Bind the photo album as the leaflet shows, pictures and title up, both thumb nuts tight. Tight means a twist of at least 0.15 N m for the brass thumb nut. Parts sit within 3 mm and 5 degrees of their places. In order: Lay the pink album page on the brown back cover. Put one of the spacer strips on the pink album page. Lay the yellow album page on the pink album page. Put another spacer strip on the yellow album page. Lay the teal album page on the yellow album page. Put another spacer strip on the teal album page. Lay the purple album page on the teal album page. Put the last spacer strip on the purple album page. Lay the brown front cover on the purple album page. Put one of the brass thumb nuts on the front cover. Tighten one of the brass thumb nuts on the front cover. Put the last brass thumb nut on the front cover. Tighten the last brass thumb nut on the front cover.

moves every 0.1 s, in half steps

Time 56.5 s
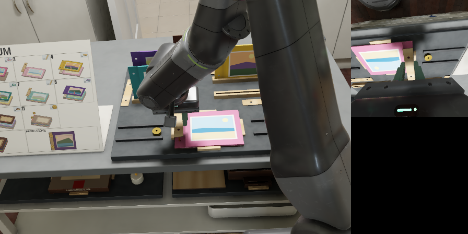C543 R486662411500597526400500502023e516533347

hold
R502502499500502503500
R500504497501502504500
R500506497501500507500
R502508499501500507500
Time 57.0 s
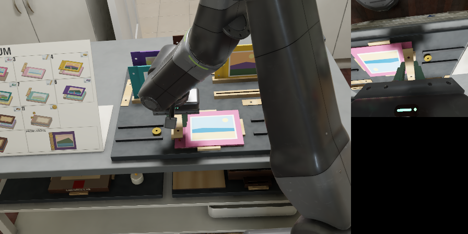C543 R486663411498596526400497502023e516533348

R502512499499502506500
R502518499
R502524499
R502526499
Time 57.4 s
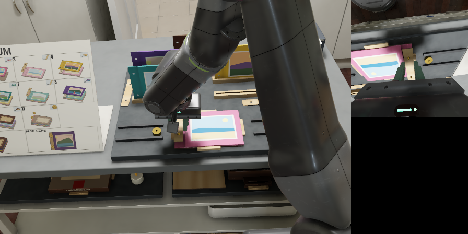C543 R486667411496596526400495503023e514535350

R502520499
R502512499
hold
hold
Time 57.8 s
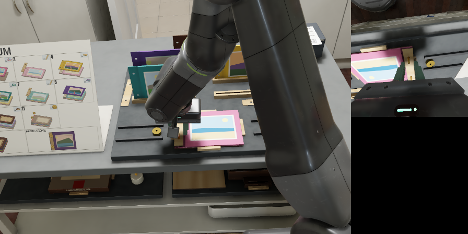C543 R486670411496596526400495503023e512536352

hold
R503500500500500500511
hold
hold
hold
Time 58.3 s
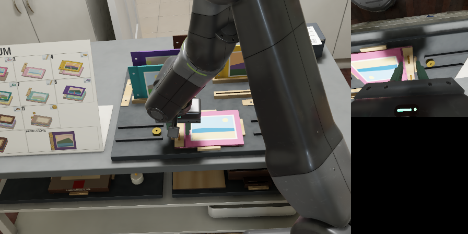C543 R486670411496596526400495503034e512536352

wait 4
R502490499
R503480497
R509466498500502500500
R517458499498506501496
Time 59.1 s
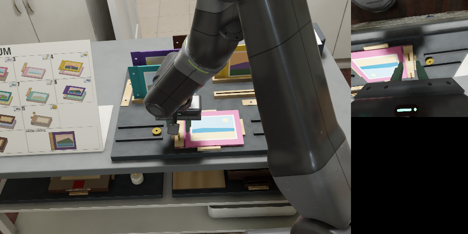C543 R487666411496596526400495504034e515534350

R540460501493516501500
R565468504487526500500
R589482508481536502500
R606492510477544503500
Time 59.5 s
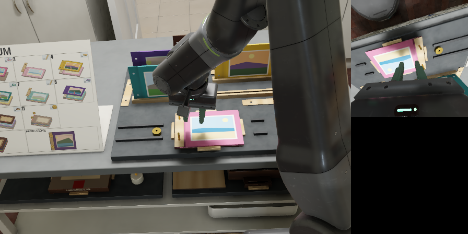C543 R499660411498598518403494522030e524531348

R611494513474550503500
R608494515471552506500
R606496520469550510500
R603496525467550514500
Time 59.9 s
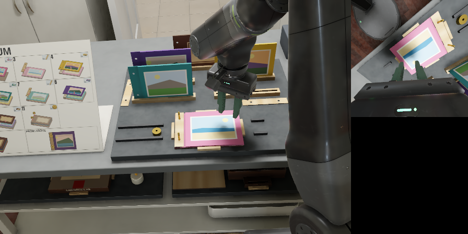C543 R523659415495600498418498557030e534531355

R598494529465550518500
R593492532465550521500
R587490537466548528500
R579488544467546532500
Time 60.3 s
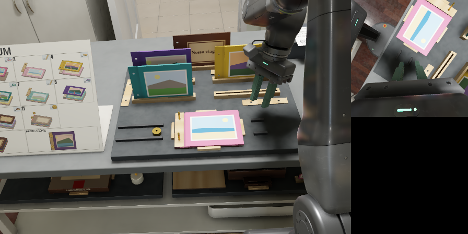C543 R543657422474594478444504583030e547536369

R572488550471544537500
R564488556474542541500
R556486563478540546500
R550482571481538549500
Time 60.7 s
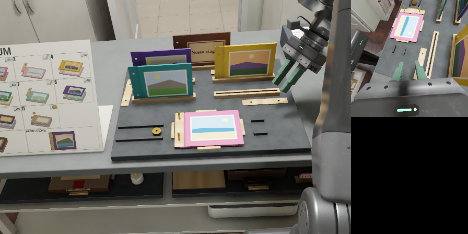C543 R557654434439575475471509595030e565548384

R540482578487534554500
R531482586493532558500
R520482592500530557500
R509482593506526555500
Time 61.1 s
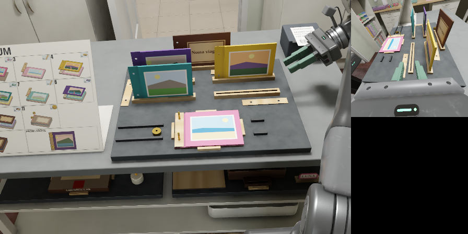C543 R565651452410542489491507599030e583565395

R496490578508520545500
R488498558508514535500
R484504534505508519500
R487508513503504507500
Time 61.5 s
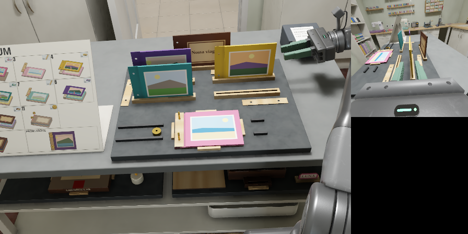C543 R565650466402518500501500600030e589577401

R490504500
R493502498500502500500
hold
hold
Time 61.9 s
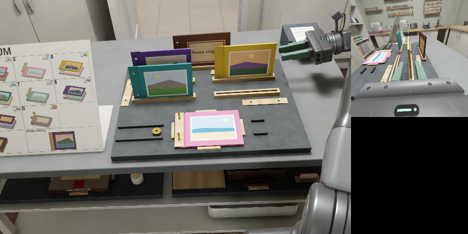C543 R564651466402517502502500600030e589578402

R499498498
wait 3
R496498498
R493498498
hold
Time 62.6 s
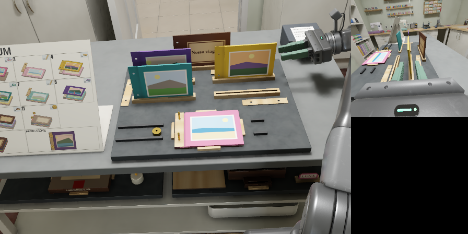C543 R563651466402517502502500600030e588578402

hold
R497500497
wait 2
R493500498
R486500499
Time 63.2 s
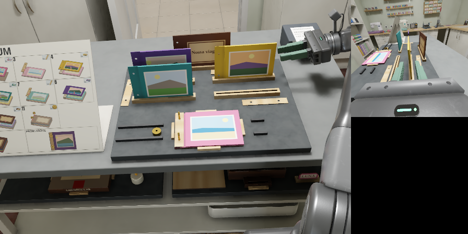C543 R563651466402517502502500600030e588578402

R477502498
R472504497
R470504498
R473502499
